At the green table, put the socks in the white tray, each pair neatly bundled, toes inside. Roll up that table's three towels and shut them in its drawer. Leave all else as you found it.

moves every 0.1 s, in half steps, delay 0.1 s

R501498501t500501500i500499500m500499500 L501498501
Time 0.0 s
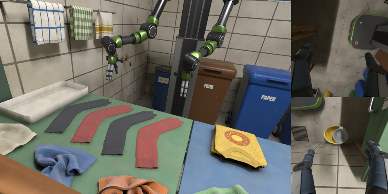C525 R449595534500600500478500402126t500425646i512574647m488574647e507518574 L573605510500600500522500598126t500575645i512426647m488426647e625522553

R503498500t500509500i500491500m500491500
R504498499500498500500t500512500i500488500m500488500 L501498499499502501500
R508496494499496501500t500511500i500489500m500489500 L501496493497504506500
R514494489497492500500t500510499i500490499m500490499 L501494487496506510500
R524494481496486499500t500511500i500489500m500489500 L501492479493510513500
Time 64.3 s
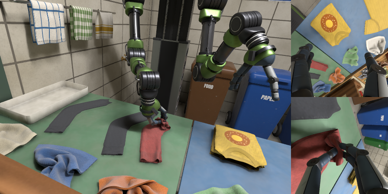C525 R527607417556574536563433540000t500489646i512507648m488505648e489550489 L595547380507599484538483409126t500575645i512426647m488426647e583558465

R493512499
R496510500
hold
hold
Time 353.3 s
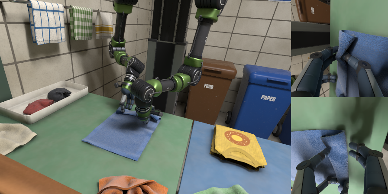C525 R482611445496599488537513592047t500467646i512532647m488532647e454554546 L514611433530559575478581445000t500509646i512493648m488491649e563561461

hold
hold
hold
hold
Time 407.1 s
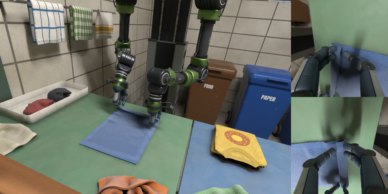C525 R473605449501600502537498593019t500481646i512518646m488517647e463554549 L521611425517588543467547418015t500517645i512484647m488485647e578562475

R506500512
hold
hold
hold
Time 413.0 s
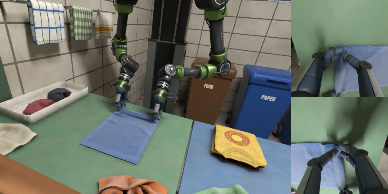C525 R474611449496599489537512592000t500489646i512505647m488505647e458551554 L523611430496599489464488408000t500509645i512501644m488491648e611553487

R497478499537500485500 L499478498537500485500
R497480495541500483500 L500480496541500483500m500511495
R495486491543500482500 L497484490543500482500
R494488488543500482500 L496488488543500482500
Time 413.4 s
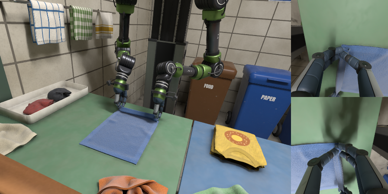C525 R473608449504599510537489592000t500490646i512505647m488505647e466556545 L523608430504599511464511407000t500507644i512500645m488493648e599557487

R493492486539500484500 L495492487537502485500
R494494485530500489500 L496494488530502489500
R495496491519498493500 L498496492519500493500
R498496496510500497500 L498498496510500497500
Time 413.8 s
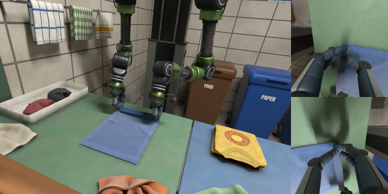C525 R473607447512595528535469588000t500490646i512505647m488506648e470560533 L522607428511595528465531412000t500507644i512500645m488493648e588560483

R500498500
L501498502
R501500502500500500500
hold
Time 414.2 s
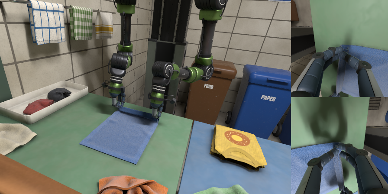C525 R473607447512595530535468588000t500490646i512505647m488506648e470560531 L522607428512595530465532412000t500507644i512500645m488493648e587561482

hold
R500500500504500498500 L500500500505500497500
R499502498512500496500 L500502500511500494500
R497504495522500491500 L497506495522500491500
R494508489532500488500 L496508488532500488500
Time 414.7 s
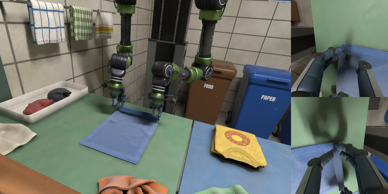C525 R473607447513593533535464587000t500490646i512505647m488506648e471561528 L522607428513593533465536413000t500507644i512500645m488493648e584561480

R493510481541500483500 L493510481539500484500t500493497
R490510476544500482500 L493510477544500482500
R487510471546500481500 L490512472546500481500
R485510467543500482500 L487510466544500484500
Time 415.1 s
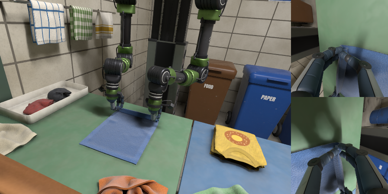C525 R472609445521582553531443576000t500490646i512505647m488506648e471562512 L521609426521582553470557423000t500507644i512500645m488493648e573562470

R486508464534500487500 L486508464534500487500
R486504464523500493500 L486504464522500491500
R487502471512500496500 L490502472
R492500480 L492500480
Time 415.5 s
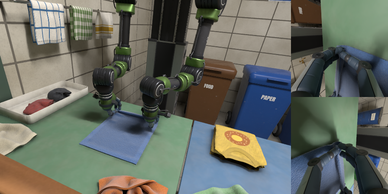C525 R469610439527569567526428564000t500491646i512505647m488506648e469561498 L519610420527569567475572436000t500507644i512500645m488493648e564561460

hold
L500500496500500500500
R500500500
hold
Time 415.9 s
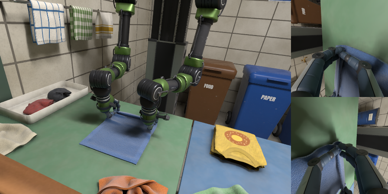C525 R468610437527568568525427564000t500491646i512506647m488506648e469561496 L518610418527568568475573436000t500507644i512500645m488493648e563561458

hold
R500494504 L502494504498500501500
R502488508496500502500 L504488507496500502500
R502482508 L504482507495500503500
R502480504495500503500 L503478505495500503500
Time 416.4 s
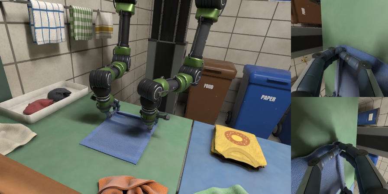C525 R469609437527569567526428564000t500491646i512506647m488506648e469561498 L519609418527569567475572436000t500507644i512500645m488493648e564561459

R497482490 L496482493
R492488480 L492488480
R489500474 L490500472
R490510476 L492512475
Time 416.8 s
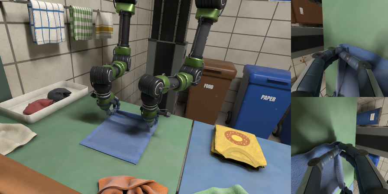C525 R468606436527571566526429566000t500491646i512506647m488506648e469561495 L518607417526571566474571434000t500507644i512500645m488493648e563561458

R494516485 L494516485
R496516493 L497516495
L500510500
hold
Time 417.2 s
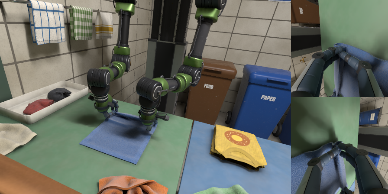C525 R467609433527570566526429565000t500491646i512506647m488506648e468561493 L517609414526571566474571434000t500507644i512500645m488493648e561561456

hold
R501500502
hold
hold
R501494506496500502500 L503494505496500502500
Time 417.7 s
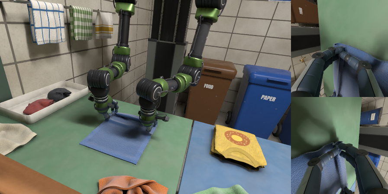C525 R467609433527571566526429565000t500491646i512506647m488506648e468561494 L517610414526571566474571434000t500507644i512500645m488493648e561561456

R504488512493500504500 L505486509493500504500
R507478519485500506500 L506476517485500506500
R511470526481498507500 L510470524481500507500
R513466534478498509500 L514466531478500509500
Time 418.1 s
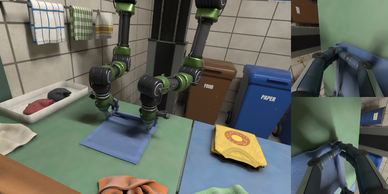C525 R468607435525575561528434570000t500491646i512505647m488506648e469562499 L517607416524575561472566430000t500507644i512500645m488493648e564561460

R515466537478500509500 L516468535478500509500
R516470539478500509500 L515470537478500509500
R516474539480500508500 L515474537480500508500
R514480536483500506500 L513480534483500506500
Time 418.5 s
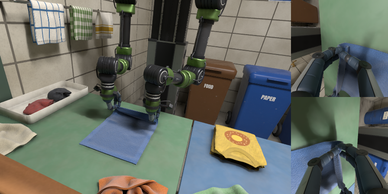C525 R470602441520584551531445578000t500490646i512505647m488506648e471562510 L520602421520584551469555422000t500507644i512500645m488493648e572562469

R510486528488500504500 L511486526488500504500
L508492516
hold
R501498502498500501500 L502500504
